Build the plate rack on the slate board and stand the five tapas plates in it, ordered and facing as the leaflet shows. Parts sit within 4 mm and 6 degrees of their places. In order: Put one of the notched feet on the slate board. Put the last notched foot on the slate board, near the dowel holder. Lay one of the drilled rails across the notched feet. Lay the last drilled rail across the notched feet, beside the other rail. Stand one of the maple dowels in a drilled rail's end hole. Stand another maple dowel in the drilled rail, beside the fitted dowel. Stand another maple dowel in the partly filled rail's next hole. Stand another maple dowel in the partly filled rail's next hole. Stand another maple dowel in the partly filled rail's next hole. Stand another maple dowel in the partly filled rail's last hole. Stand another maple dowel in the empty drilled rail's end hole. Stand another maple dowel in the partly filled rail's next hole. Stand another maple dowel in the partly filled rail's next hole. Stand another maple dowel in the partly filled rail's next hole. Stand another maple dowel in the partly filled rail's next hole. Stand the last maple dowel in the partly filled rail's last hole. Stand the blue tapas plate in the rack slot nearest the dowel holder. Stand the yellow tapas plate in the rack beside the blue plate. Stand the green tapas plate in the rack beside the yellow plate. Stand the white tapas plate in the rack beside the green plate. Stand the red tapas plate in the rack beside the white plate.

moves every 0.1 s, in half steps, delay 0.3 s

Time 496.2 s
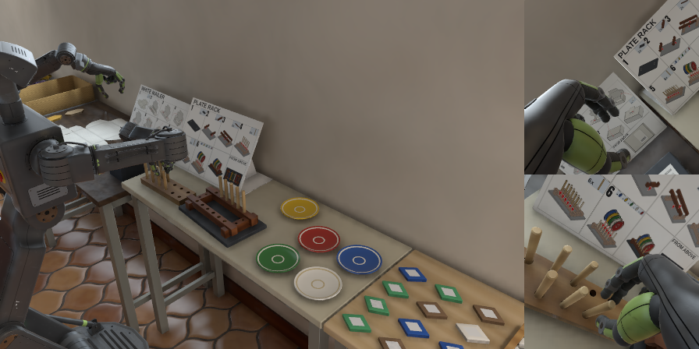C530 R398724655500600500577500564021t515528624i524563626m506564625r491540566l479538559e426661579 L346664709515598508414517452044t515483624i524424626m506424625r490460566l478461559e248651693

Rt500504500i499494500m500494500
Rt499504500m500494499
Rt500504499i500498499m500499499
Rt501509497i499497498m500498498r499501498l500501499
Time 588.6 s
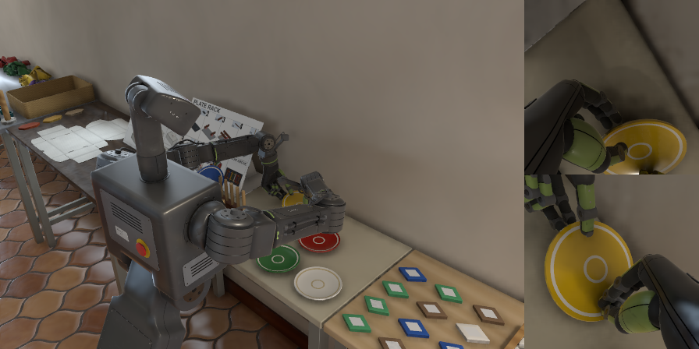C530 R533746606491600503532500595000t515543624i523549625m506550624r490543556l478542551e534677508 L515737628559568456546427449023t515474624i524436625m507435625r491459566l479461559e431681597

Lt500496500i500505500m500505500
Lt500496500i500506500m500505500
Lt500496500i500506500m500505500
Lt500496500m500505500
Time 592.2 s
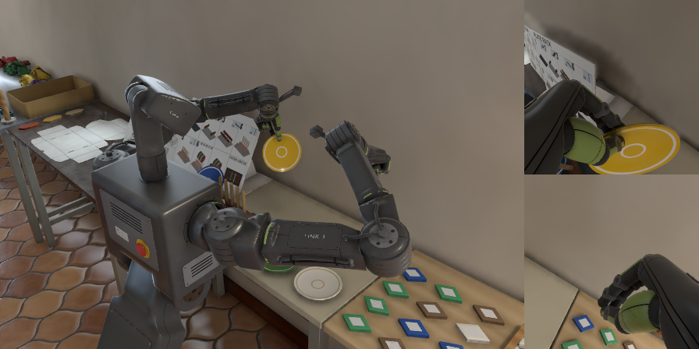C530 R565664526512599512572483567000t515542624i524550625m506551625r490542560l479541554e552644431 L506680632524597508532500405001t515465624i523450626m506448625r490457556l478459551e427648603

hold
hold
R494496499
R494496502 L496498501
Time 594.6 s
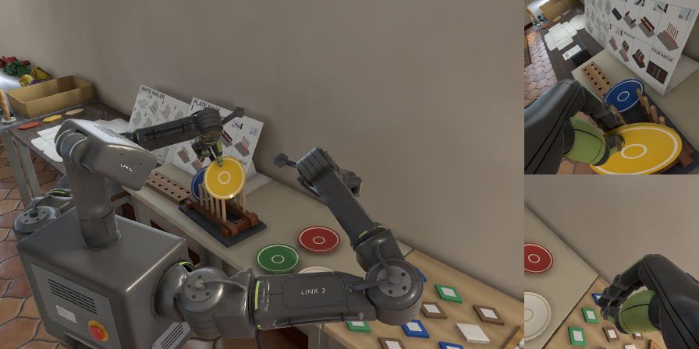C530 R540663495510598515556482581000t515542624i524550625m506551625r490542560l479541554e549644402 L458679586521597514553501415001t515464624i524449626m506448625r490457556l478459551e389647542

hold
hold
hold
L496492493
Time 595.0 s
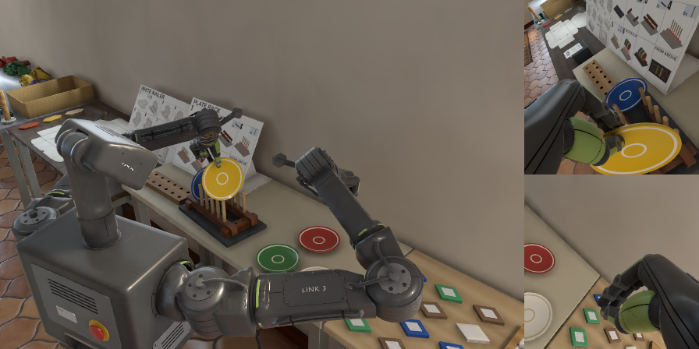C530 R540664498509599514555483582000t515542624i524550625m506551625r490542560l479541554e549644402 L457681587521597513554500416001t515464624i524449626m506448625r490457556l478459551e387648540

hold
hold
hold
L491494515507496505500
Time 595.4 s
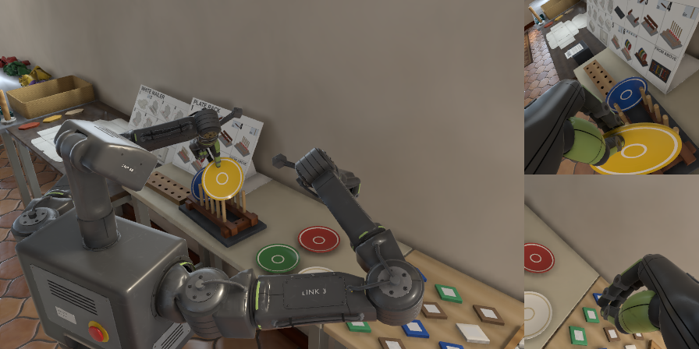C530 R540663496510598515555483581000t515542624i524550625m506551625r490542560l479541554e549644401 L457679585521597514554501416001t515464624i524449626m506448625r490457556l478459551e387647540

L484490531515492509500
L478488549521488513500
L474490563525486518500
L474490568527484520500
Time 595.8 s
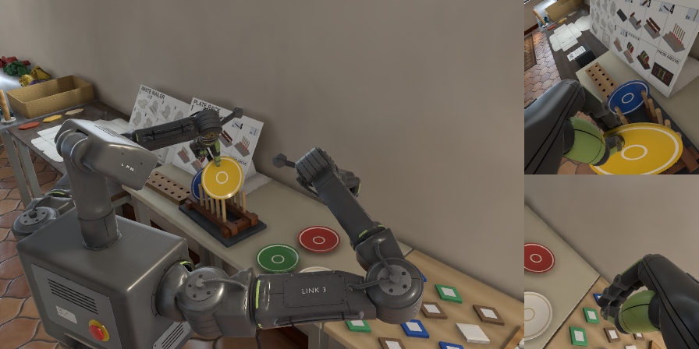C530 R540664496509599514555483582000t515542624i524550625m506551625r490542560l479541554e549644401 L456679589518597517555505417001t515464624i524449626m506448625r490457556l478459551e388647540

L474490568529484520500
L474490566529484520500
L474494560525484518500
L482512538517490512500
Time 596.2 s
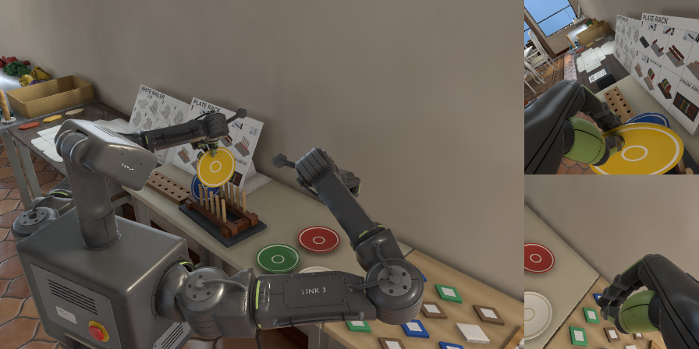C530 R540664496509599514555483582000t515542624i524550625m506551625r490542560l479541554e549644401 L452678601505594533561524424000t515464624i524449626m506448625r490457556l478459551e393646538

L491528515
L494522502
R496496498
hold
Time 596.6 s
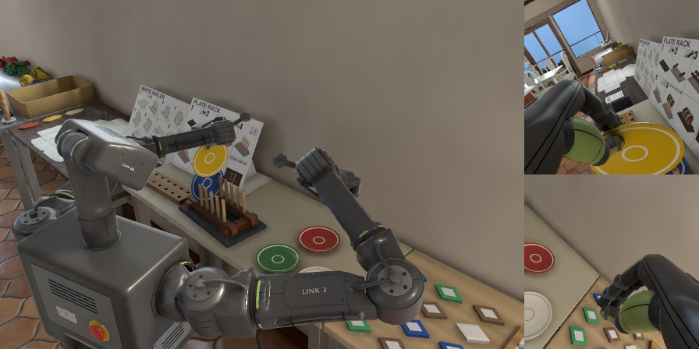C530 R540664496509599514555483582000t515542624i524550625m506551625r490542560l479541554e549644401 L447679614489586549564544437000t515464624i524449626m506448625r490457556l478459551e401648536

L497498497
L497500497
L498512501503494500500
L498528504504490502500
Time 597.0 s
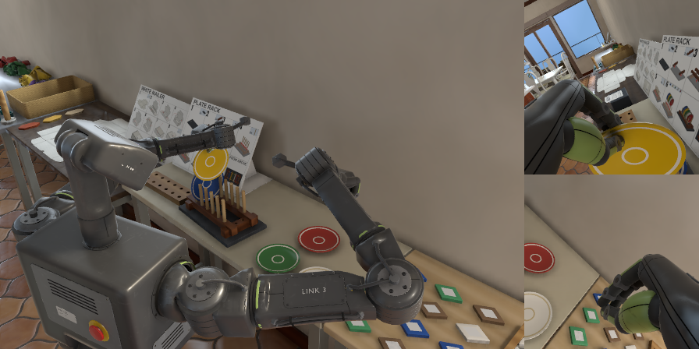C530 R540663496509599514555483582000t515542624i524550625m506551625r490542560l479541554e549644401 L447681615489586549564544437000t515464624i524449626m506448625r490457556l478459551e401650537

L500546503504492502500e534526488
L498560501e525530492
L496564498500498500500
L495564497
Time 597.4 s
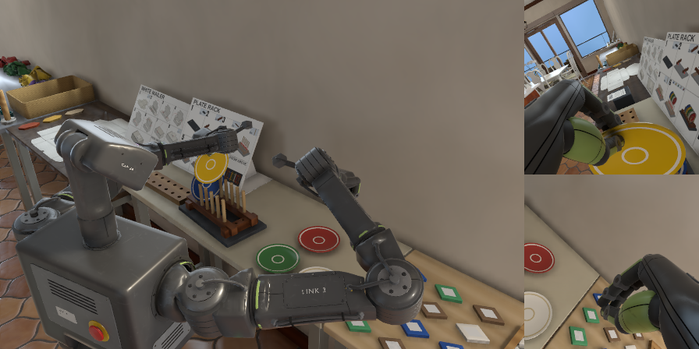C530 R540663496509599514555483582000t515542624i524550625m506551625r490542560l479541554e549644401 L447686616486585550566546441000t515464624i524449626m506448625r490457556l478459551e404653535

L494554499
L494546502
L494530502
L494518499
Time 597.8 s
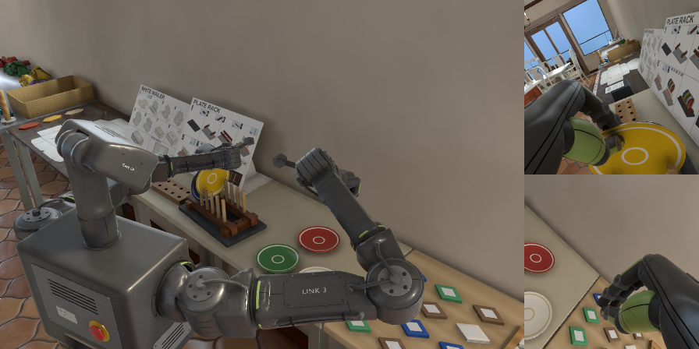C530 R540664496509599514555483582000t515542624i524550625m506551625r490542560l479541554e549644401 L447700616485585550567546442000t515464624i524449626m506448625r490457556l478459551e408659534

L496512498
L495508497
L495504497
hold
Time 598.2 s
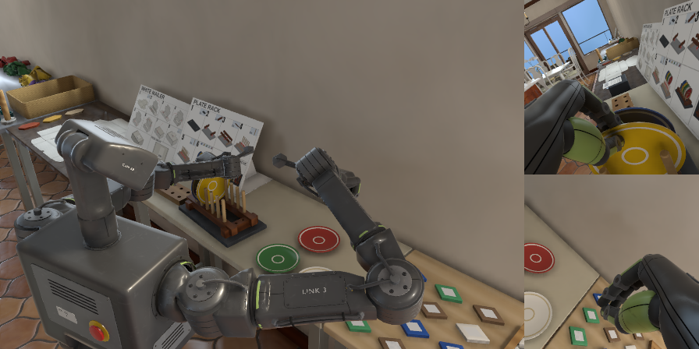C530 R540664496509599514555483582000t515542624i524550625m506551625r490542560l479541554e549644401 L447707617485585550567546442000t515464624i524449626m506448625r490457556l478459551e409664533

hold
Lt501491497i499506498m500504498
L496500498t500497499i500502499m500502499
Lt500501500i500499500m500499500
Lt500503500i499496500m500497500
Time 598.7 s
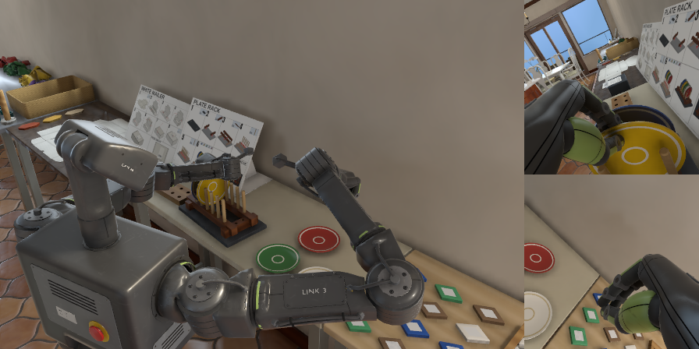C530 R540663496509599514555483582000t515542624i524550625m506551625r490542560l479541554e549644401 L447708616485585551567546442000t515464624i524449626m506448626r490457556l478459551e409665533

Lt500505500i500495500m500495500
L497496497t500506500i499489499m500492499r500500503l500501501
L498486491t500502501i500493500m500495500r500501504l501502505
L502476483t500498501i500496500r500502507l500501504
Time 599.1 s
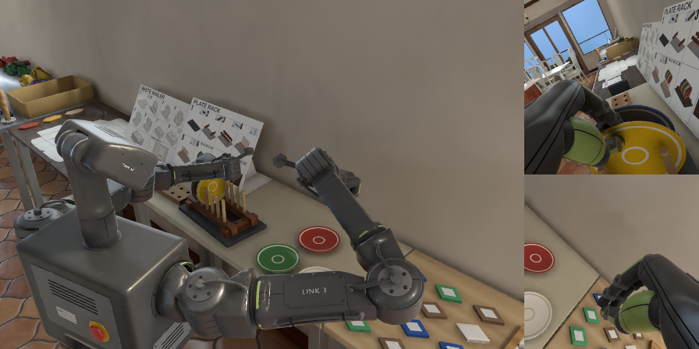C530 R540664496509599514555483582000t515542624i524550625m506551625r490542560l479541554e549644401 L447708617485585550567546442003t515465624i524447626m506446626r490457556l478459551e409665533

L502468480t500497500r500501504l500501503
L502466480r499499503l500500502
L500470482r500500502
L500476484r500500502l501500502
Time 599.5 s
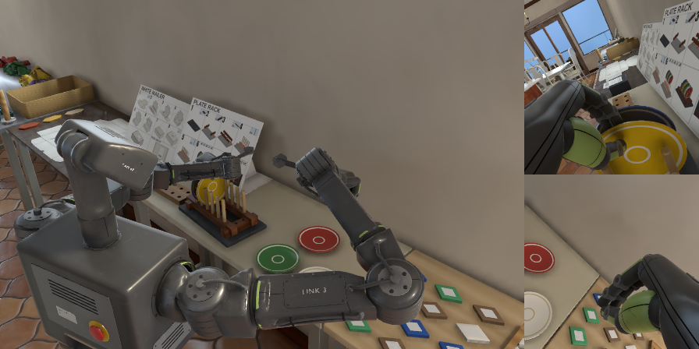C530 R540664496509599514555483582000t515542624i524550625m506551625r490542560l479541554e549644401 L447706615485585550567546442015t515469625i524438626m506439626r490459560l478460555e408664534

hold
L497494497r500501502l500500502
Ll500500502
hold
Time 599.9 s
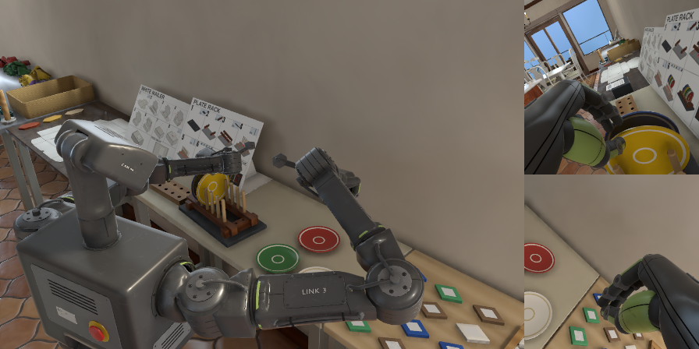C530 R540663496509599514555483582000t515542624i524550625m506551625r490542560l479541554e549644401 L448700611485585550567546442013t515467624i524439626m506439626r490459564l478460557e405661535

R496500501 L497496497t500506501i500495500m500494500
R489516509500496500500 L504490489493502495500t500514501i500487500m500486500e500486500
R480536519501490502500 L515482480487504490500t500513500m500488500
R471558531501484502500 L523476471480506485500
R466574541501480502500 L531474462476508483500
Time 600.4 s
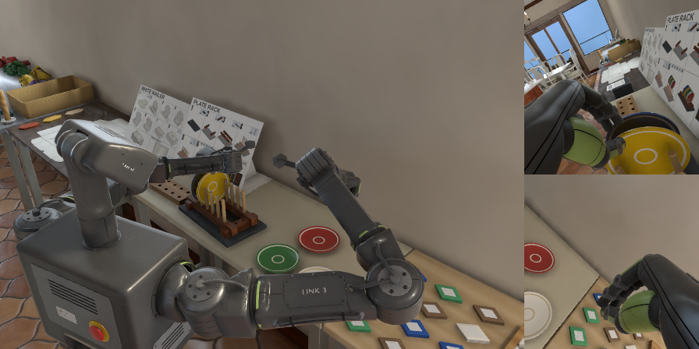C530 R540664496509599514555483582000t515542624i524550625m506551625r490542560l479541554e549644401 L448699611485585550567546442015t515468624i524438626m506438626r490460566l478461560e405660535

R464580545501480502500 L534476459473510480500
R464580545501480502500 L535484458472510479500
R464580545503480503500 L535492458472508479500
R464580545503478503500 L535498458473508480500
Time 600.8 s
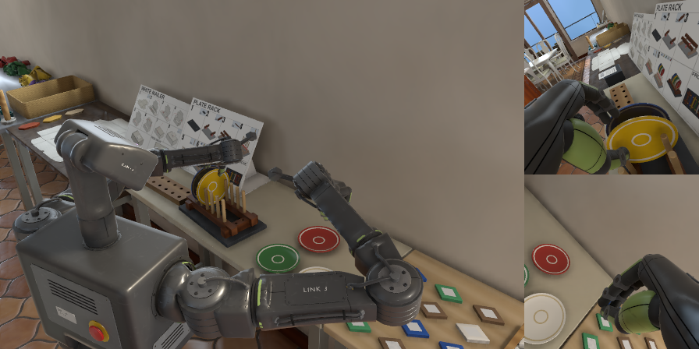C530 R535676503507599516546483587000t515542624i524550625m506551625r490542560l479541554e550648404 L454695605495592539568531434039t515480624i524426626m506426626r490460566l478461560e404656536

R464580545501478502500 L535508458472508482500
R464580545501480502500e495526548 L535516458472508482500e510502497
R463580546501480502500 L535522458472508479500
R463580546501480502500 L535528458472508479500
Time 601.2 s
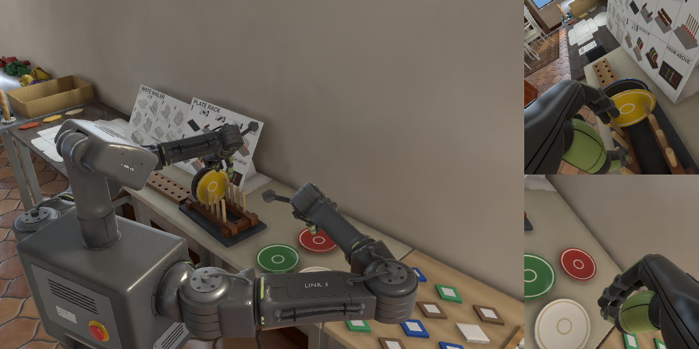C530 R528694513503599517532483593000t515542624i524550625m506551625r490542560l479541554e550654412 L463693595512597519566507425040t515481624i524426626m506426626r490460566l478461560e404654536

R464580545500480503500 L534538459471508480500
R467580545500480503500 L537544459472508482500
R467578545503480503500 L535552458473506480500
R468572542501480502500 L535560458472506479500
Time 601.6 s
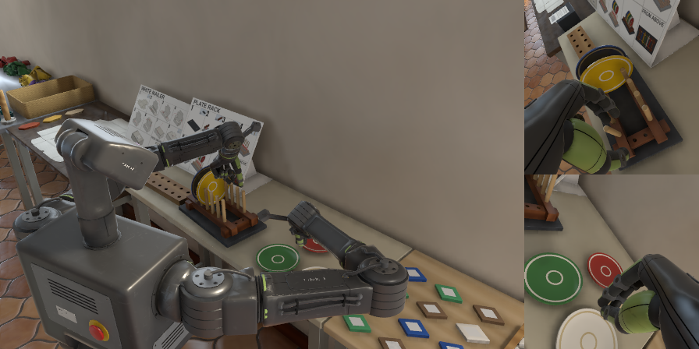C530 R520713523499599517518484597000t515542624i524550625m506551625r490542560l479541554e549660422 L472698585526596497561481423040t515481624i524426626m506426626r490460566l478461560e405656535

R476556533501484502500 L535566458471506480500
R482536522503490500500 L535572458472506482500
R490518510 L534576459475506482500
L531574462478504482500
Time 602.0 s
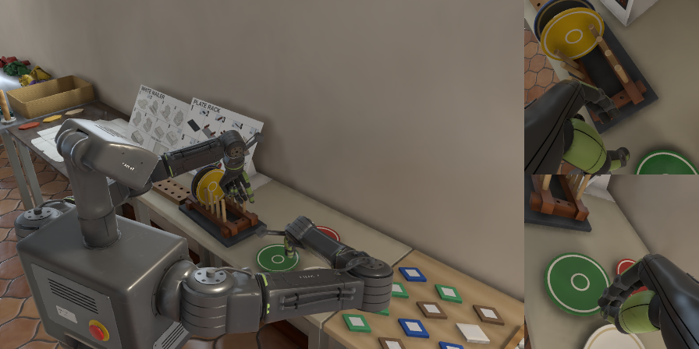C530 R513730533494599515503485599000t515542624i524550625m506551625r490542560l479541554e545668433 L481710575539589476552457427040t515481624i524426626m506426626r490460566l478461560e407664534

R499496498500500500500 L521560472481504487500
L513540481488502492500
L504518489
L499504496499500498500
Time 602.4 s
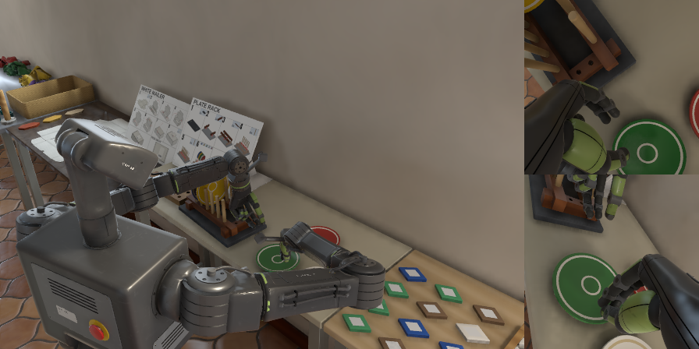C530 R511736536493598516498484599000t515542624i524550625m506551625r490542560l479541554e543671436 L490726566549576457542437435040t515481624i524426626m506426626r490460566l478461560e410674530

hold
L496496498
hold
hold
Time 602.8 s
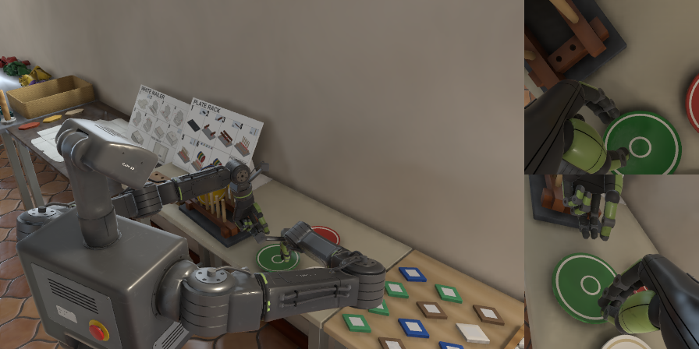C530 R511736536493598516498484599000t515542624i524550625m506551625r490542560l479541554e544671436 L492732564551572452539431439040t515481624i524426626m506426626r490460566l478461560e412677528

R494518499 L491492495
R493536501 L485488491e480498511
R493540501 L486490493
R494532499 L493494498
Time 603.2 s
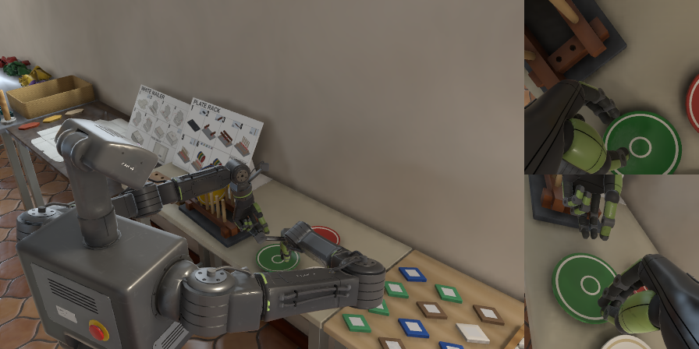C530 R511736536493598516498484599000t515542624i524550625m506551625r490542560l479541554e544671436 L492731564551572452539431439040t515481624i524426626m506426626r490460566l478461560e413677528

R497520500
R499514496
R501516492t501507498i499496499m500496499
R502516493t502512496i498494498m500494498r500500499l500500499
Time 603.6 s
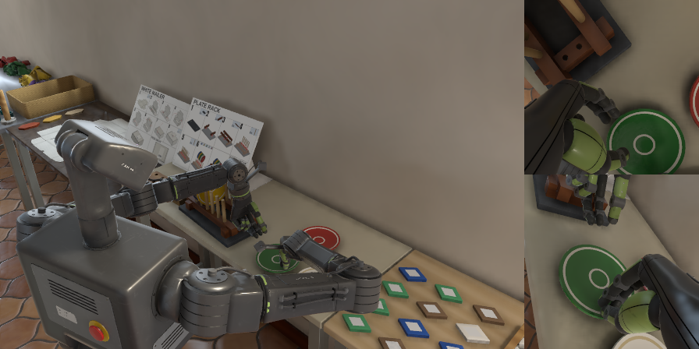C530 R510744537493599516498484599000t515542624i524550625m506551625r490542560l479541554e542676438 L490730563551572452539431439040t515481624i524426626m506426626r490460566l478461560e409677530

R499510496r500501498l500501498
R499506496r500501497
Rl500501498
Rr500501498
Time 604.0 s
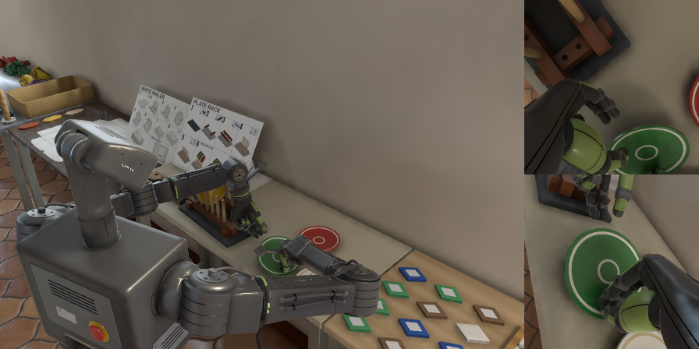C530 R511746536493598516498484599000t515543624i524550625m506550625r490542560l479541554e542677437 L490730563551572452539431439040t515481624i524426626m506426626r490460566l478461560e409676530

L497500497t500494500i500506500m500506500
L504508492
L510518487500500497500i500506500m500506500
L514522483t500496500i500507500m500506500
